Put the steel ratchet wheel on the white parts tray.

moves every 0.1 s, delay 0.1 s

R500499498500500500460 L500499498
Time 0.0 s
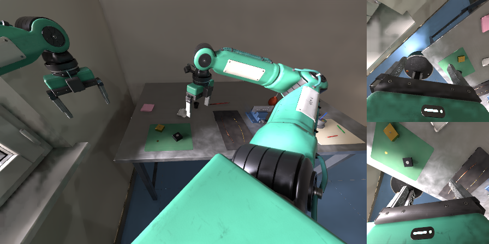C543 R517584361500600500572500570110e607550350 L416567340500600500572500570110e384524253

R495503498500499500460
R488509496500497500460
R480515495500496500460e486488510
R474520494500496500460e479487514
R470524493500496500479e476486516
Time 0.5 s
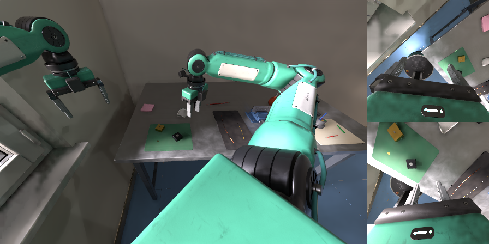C543 R509590360501600500568500573027e601545354 L416567340500600499572500570110e384524253

R467525492501496501500e471485517
R467528492501496501500e468488518
R469531492500496501500e467489517
R478531494500496501500e474499513
R488529496500496501500e484508509
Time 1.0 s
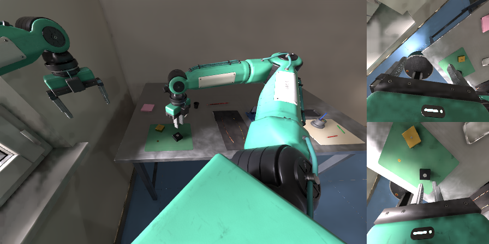C543 R493607357501600500562499579024e585539363 L416567340500600499572500570110e384524253

R495524498500496501500e492511506
R499518499
R500511499
R500503499500499500500
hold
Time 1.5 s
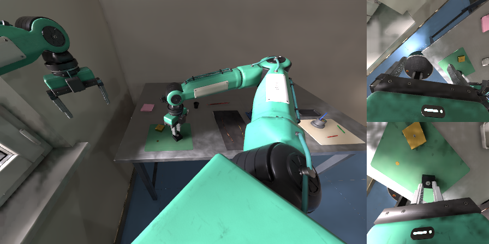C543 R492616357500600500558500581024e583543365 L416567340500600499572500570110e384524253

hold
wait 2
R500499498
R500498497
hold
hold
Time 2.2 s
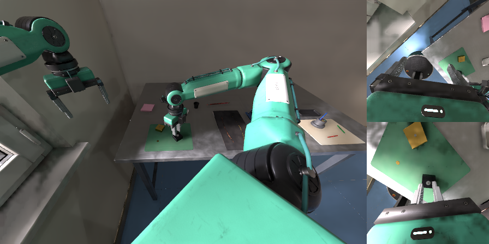C543 R492615356500600500558500581024e583543365 L416567340500600499572500570110e384524253

R501500499
R502506498
R502512498
R502513498
R501510498
R500507498
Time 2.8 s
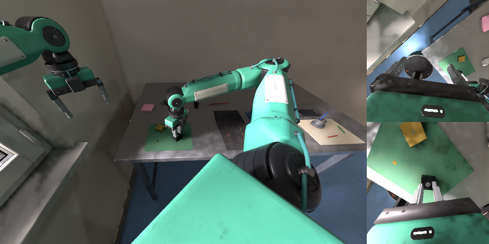C543 R493620356500600500558500581024e583544365 L417567340500600499572500570110e384524253

R500505499
hold
hold
hold
hold
R500502499500500500495
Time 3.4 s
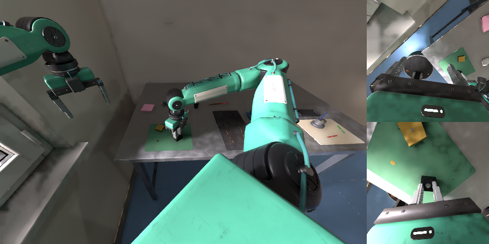C543 R493621356500600500558500581024e582545366 L416567340500600499572500570110e384525253

R500501499
R500501499500500500495
hold
R500501499500500500495
hold
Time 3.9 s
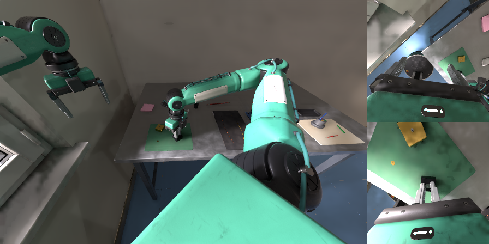C543 R493621356500600500558500581013e582545365 L416567340500600499572500570110e384524253

R500501499500500500496
R500501499500500500504
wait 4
R500498499
R500493499
R500485499
R501480500
R502476507e505493497
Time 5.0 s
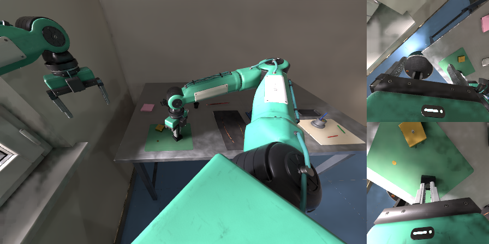C543 R493617356500600500558500581013e584544364 L417567340500600499572500570110e384524253

R502476519e506495497
R504484534e507498497
R506494546
R507497552
R507498553
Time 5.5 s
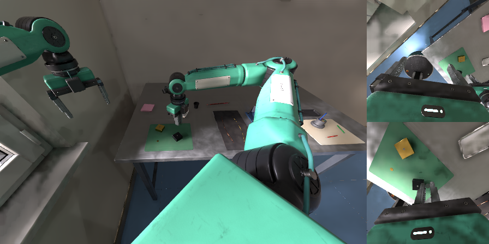C543 R495610370500600500558500581013e587543363 L416567340500600499572500570110e384524253

R507499552
R507499552e491497504
R507499552501500501500e488496505
R506502550e486497506
R505512538
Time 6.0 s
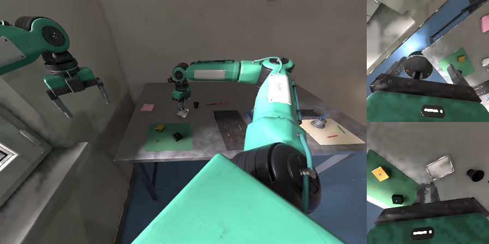C543 R500610402500600499558501581013e583543365 L416567340500600499572500570110e384524253

R502520523
R501522510
R500517502
R500509499
hold
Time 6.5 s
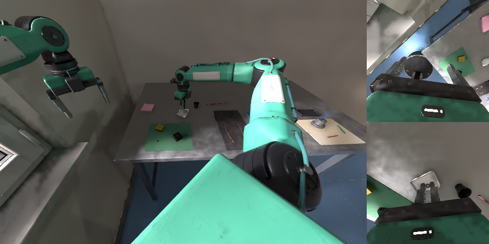C543 R501619412500600500558500581013e580545366 L416566340500600499572500570110e384524252

hold
hold
R501503492
R501507487
R501510490
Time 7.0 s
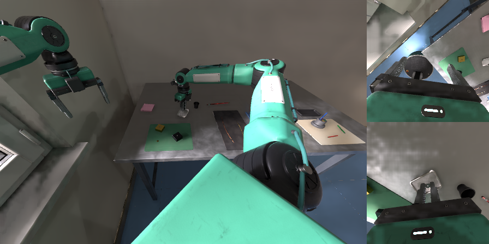C543 R501622409500600500558500581013e581546366 L416566340500600499572500570110e384524253

R501510496
R501509499
R500506499
hold
hold
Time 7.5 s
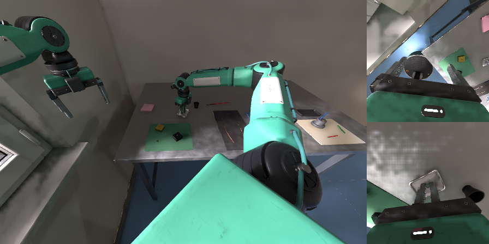C543 R501626409500600500558500581013e581547366 L416566340500600499572500570110e384524253

R500500498500500500510
R500500498500500500506
hold
hold
R500497499
R500491499
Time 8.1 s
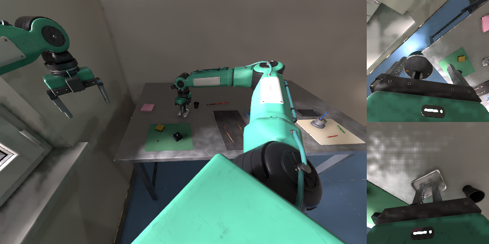C543 R501626408500600500558500581019e581547366 L416567340500600499572500570110e384524253

R500480499e500493499
R500469498e501489498
R500461498
R501455498
R501457499
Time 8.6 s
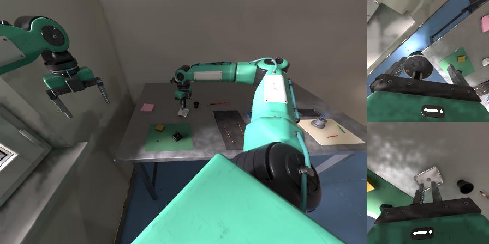C543 R501611408500600500558500581019e583543365 L416566340500600499572500570110e384524253

R500464498
R500477498
R500489499
R500497499
hold
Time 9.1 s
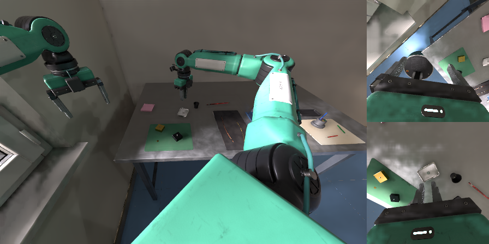C543 R501598408500600500558500581019e584541364 L416566340500600499572500570110e384524253

hold
hold
hold
hold
hold
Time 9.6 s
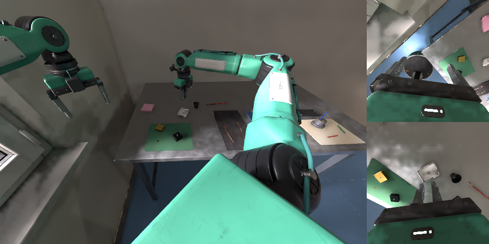C543 R501598408500600500558500581019e584541364 L416566340500600499572500570110e384524253

hold
hold
hold
hold
hold
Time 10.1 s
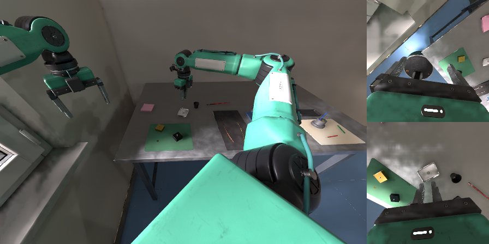C543 R501599408500600500558500581019e584541364 L416566340500600499572500570110e384524253

done
